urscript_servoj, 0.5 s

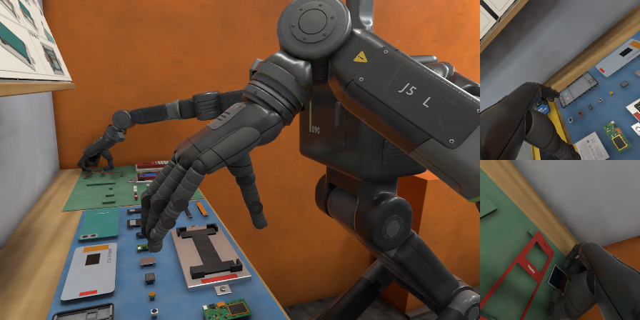R joints 82 46 -89 29 96 -40 -26, 653 -578 -2, 1 -22 -97, 100 4 0, 23, tips 17 20 107, 16 74 108, 7 43 74, -10 40 66, -21 39 59. L joints 45 64 -17 127 61 -96 40, 432 318 166, -1 0 -100, -100 0 1, 96, tips 15 12 123, 21 -106 124, 4 -106 125, -13 -107 122, -28 -104 102. Torso joints 248. Base. Camera 503 635 316, -30 -93 -23, -95 30 3
servoj([1.4339, 0.8015, -1.5465, 0.5006, 1.6728, -0.6995, -0.4554]) # right
rq_move(193) # right
set_thumb([0.017, 0.020, 0.107]) # right
set_index([0.016, 0.074, 0.108]) # right
set_middle([0.007, 0.043, 0.074]) # right
set_ring([-0.010, 0.040, 0.066]) # right
set_little([-0.021, 0.039, 0.059]) # right
servoj([0.7881, 1.1124, -0.3022, 2.2096, 1.0723, -1.6704, 0.7003]) # left
rq_move(0) # left
set_thumb([0.015, 0.012, 0.123]) # left
set_index([0.021, -0.106, 0.124]) # left
set_middle([0.004, -0.106, 0.125]) # left
set_ring([-0.013, -0.107, 0.122]) # left
set_little([-0.028, -0.104, 0.102]) # left
set_torso([0.248])
set_base([0.000, 0.000, 0.0000])

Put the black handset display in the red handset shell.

servoj([1.4330, 0.8016, -1.5476, 0.5024, 1.6710, -0.6980, -0.4525]) # right
rq_move(215) # right
set_thumb([0.018, 0.025, 0.107]) # right
set_index([0.017, 0.067, 0.108]) # right
set_middle([0.007, 0.043, 0.075]) # right
set_ring([-0.010, 0.040, 0.065]) # right
set_base([0.000, 0.000, 0.0001])
